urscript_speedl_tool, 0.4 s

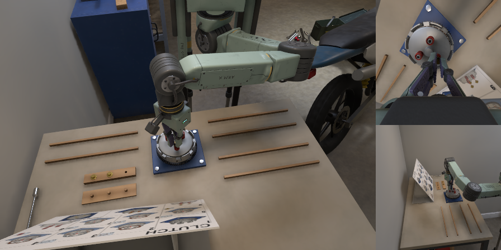R -55 560 404, 0 100 0, 75 0 -66, 6. Base. Camera 661, -3 77 64, 100 4 0

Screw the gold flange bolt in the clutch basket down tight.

speedl(in_tool([-0.002, -0.002, 0.000, 0.02, 0.00, 2.06]), a=5)
rq_move(254)
set_base([0.000, 0.000, 0.000])
